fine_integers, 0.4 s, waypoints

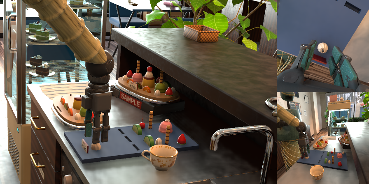R 638 -358 64, 1 0 -100, 34 -94 0, 43. Base. Camera 466 -1686 657, 21 93 -31, 98 -19 8
63807,-35791,6411,30924,5459,86,4323,0,0,0

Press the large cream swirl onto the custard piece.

63880,-35651,6419,30891,5646,-5,4324,30,1,7
